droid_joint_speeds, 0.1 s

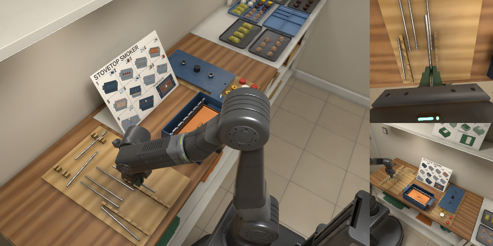R joints -21 25 100 1 55 20, 458 83 118, 0 1 -100, 0 -100 -1, 7. Torso joints 396. Base. Camera 95 477 1036, 31 -58 -75, -84 -54 7

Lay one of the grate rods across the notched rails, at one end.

[0.52, -0.19, 0.10, -0.03, 0.05, -0.46, 1.00, 0.000, 0.000, 0.000, 0.00]
